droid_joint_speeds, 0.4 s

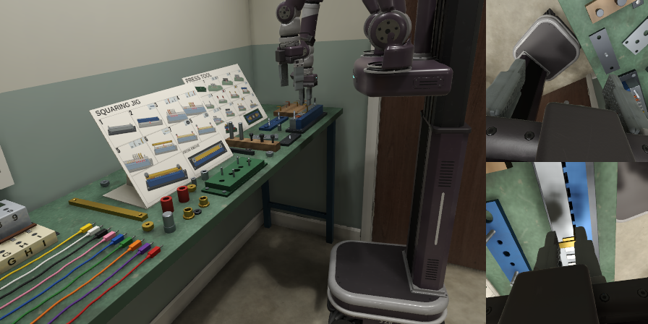R joints 11 21 43 107 0 9 94, 350 -243 916, 0 0 -100, -97 25 0, 21. L joints -11 10 16 123 1 32 47, 353 130 1062, -1 -1 -100, 59 -81 0, 94. Torso joints 790. Base. Camera 168 1292 1263, 29 -88 -37, -96 -28 -8

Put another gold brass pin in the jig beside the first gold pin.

[0.00, 0.19, 0.08, -0.13, 0.01, -0.14, -0.01, 0.90, 0.00, 0.00, 0.00, 0.00, 0.00, 0.00, 0.00, 0.00, 0.000, 0.000, 0.000, 0.000]
